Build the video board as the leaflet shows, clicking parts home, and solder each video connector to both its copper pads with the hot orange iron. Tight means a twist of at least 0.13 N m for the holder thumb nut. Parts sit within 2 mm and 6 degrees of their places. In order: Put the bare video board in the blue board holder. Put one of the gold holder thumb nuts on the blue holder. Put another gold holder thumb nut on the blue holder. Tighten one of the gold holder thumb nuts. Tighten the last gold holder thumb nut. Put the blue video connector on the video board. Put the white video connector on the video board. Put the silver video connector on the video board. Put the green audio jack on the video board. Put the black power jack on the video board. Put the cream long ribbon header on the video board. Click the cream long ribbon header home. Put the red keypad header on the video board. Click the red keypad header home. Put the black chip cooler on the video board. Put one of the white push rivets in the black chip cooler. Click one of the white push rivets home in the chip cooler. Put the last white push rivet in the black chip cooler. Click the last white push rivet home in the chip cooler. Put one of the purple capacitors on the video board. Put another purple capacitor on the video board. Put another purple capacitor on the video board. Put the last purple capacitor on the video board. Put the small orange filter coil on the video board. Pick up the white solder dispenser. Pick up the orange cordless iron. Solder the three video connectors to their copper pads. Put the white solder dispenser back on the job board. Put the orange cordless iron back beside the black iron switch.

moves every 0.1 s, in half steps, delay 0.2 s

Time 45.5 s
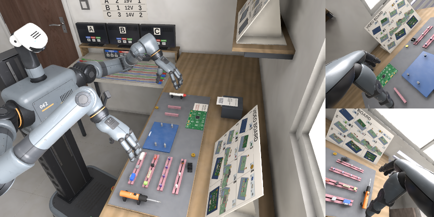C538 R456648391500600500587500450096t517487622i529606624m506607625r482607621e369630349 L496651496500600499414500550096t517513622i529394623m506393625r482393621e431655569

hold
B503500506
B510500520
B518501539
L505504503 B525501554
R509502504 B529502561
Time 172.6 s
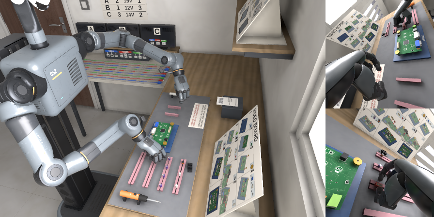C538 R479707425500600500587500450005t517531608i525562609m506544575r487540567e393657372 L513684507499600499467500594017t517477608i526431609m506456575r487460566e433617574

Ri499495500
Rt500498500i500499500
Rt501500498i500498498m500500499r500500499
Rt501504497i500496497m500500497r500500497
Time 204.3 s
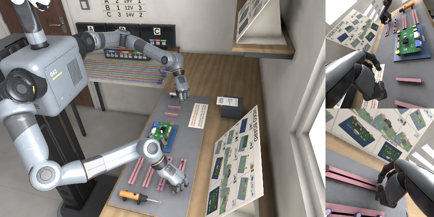C538 R501704386500600501585501448000t516536607i525555609m506544570r487540562e397647362 L513684507499600499467500594017t517477608i526431609m506456575r487460566e433617574

R487460577498504500500m500500497r500501498e522506520
R484484604e525518540
R485496610500502500500e529522550
R486500614500504500500m500501498r500501499e532522555
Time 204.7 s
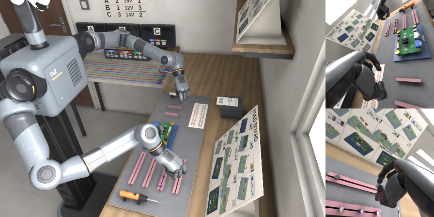C538 R500692395500600500584500446000t517535607i525554609m506544566r487541558e399646362 L513684507499600499467500594017t517477608i526431609m506456575r487460566e433617574

R484500613e533520559
R483500611500502500500e531516561
R483500609500504500500e530514566
R483500611e531512572
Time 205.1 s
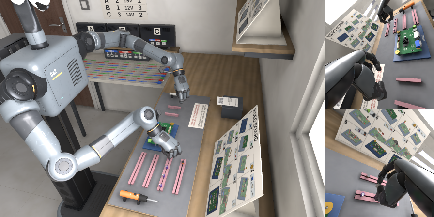C538 R496691419500600500583500445000t517535607i525554609m506545564r487542557e406651374 L513684507499600499467500594017t517477608i526431609m506456575r487460566e433617574

R483500611500504502500e530508576
R483500611e526504579
R483500611500502500500e523500581
R486502602e520496578
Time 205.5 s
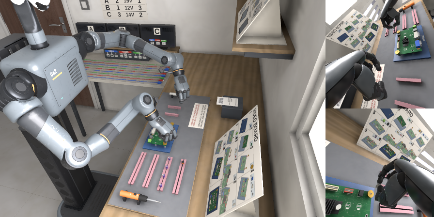C538 R493691443500600500582500442000t517535607i525554609m506545563r487542557e412653389 L513684507499600499467500594017t517477608i526431609m506456575r487460566e433617574

R486504592500502500500e515494572
R488514569e512492553
R493524540502502500500e512488524
R497524517e511490504
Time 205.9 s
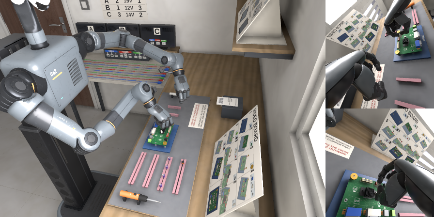C538 R489692465500600499581500441000t517535607i525554609m506545563r487542557e416653406 L513684507499600499467500594017t517477608i526431609m506456575r487460566e433617574

R501512504
hold
hold
hold
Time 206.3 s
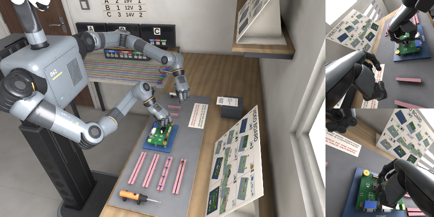C538 R488696471500600500580500440000t517535607i525554609m506545563r487542557e419651409 L513684507499600499467500594017t517477608i526431609m506456575r487460566e433617574

R502504500494500501500
R504506501489500504500e517482513
R504506501489500504500
R502504500e515484503
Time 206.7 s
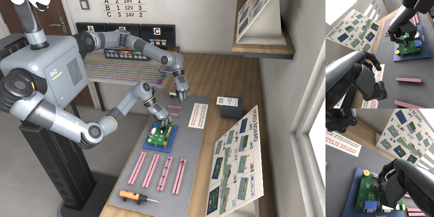C538 R489697471500600498580499440000t517535607i525554609m506545563r487542557e419650410 L513684507499600499467500594017t517477608i526431609m506456575r487460566e433617574

R500506500498500500500e513488496
R500504500i499493495r500501499e511490496
R498504498e507492495
R496504499e507492495
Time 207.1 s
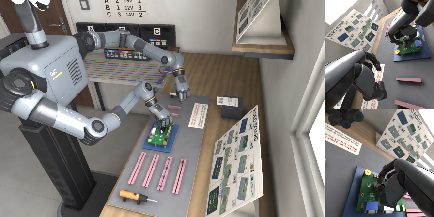C538 R489698471498600493580498440000t517535607i525554609m506545563r487542557e422647411 L513684507499600499467500594017t517477608i526431609m506456575r487460566e433617574

R498506500e508492497
R498508500e508492499
R500506500e506494499
hold
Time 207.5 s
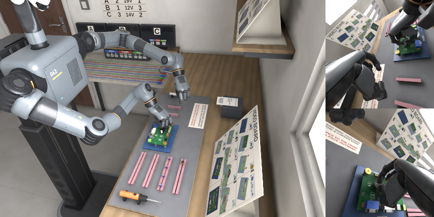C538 R489699471498600493580498440000t516535607i525554609m506545563r486543556e424645410 L513684507499600499467500594017t517477608i526431609m506456575r487460566e433617574

hold
hold
Rt501503499i500496498
Rt501500500i500499500
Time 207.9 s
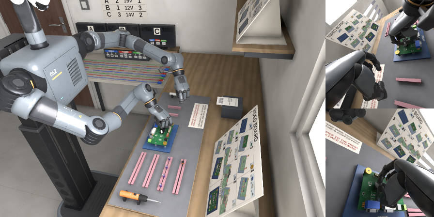C538 R489699471498600493580497440000t516535607i525554608m506545563r486543556e425644410 L512684507499600499467500594017t517477608i526431609m506456575r487460566e433617574

Rt500499500i500501500 L500500502
Rt500498500i500502500
Rt500498500i500503500 L500500500
Rt500497500i500503500 L500500498
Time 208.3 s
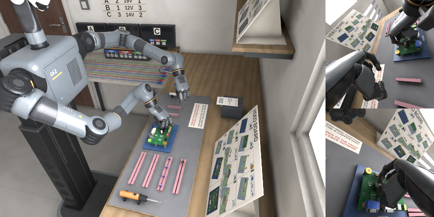C538 R489700471498600493580498440000t516534607i525554608m506545563r486543556e425644410 L513684507499600499467500594017t517477608i526431609m506456575r487460566e433617574

Ri500503500m500500501r500500501
Rt501500500i500503500m500499505r500499505
Ri500503500m500498507
Rm500499507r500499505
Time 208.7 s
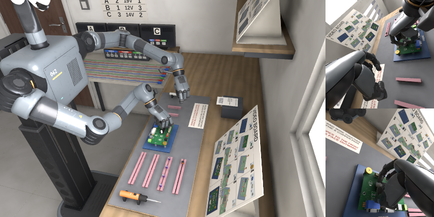C538 R489700471498600493580498440004t516531607i525558608m506545564r486543556e425644410 L513684507499600499467500594017t517477608i526431609m506456575r487460566e433617575

R500496500m500500506r500499505
R500488500r500499504
R498482500504492499500t500505501i499496501m500500503r500499504
R498482498511480496500
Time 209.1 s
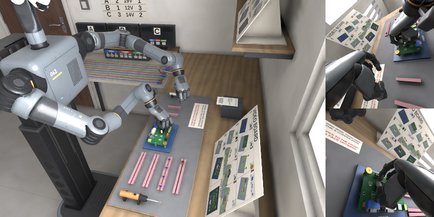C538 R489700471498600493580498440004t517532607i525561608m506543572r487541563e425644410 L513684507499600499467500594017t517477608i526431609m506456575r487460566e433617575

R499486496513478496500i499495500
R499492496508488499500t500503500i499494500
Rt500503500
R500502502t500503500i499495500
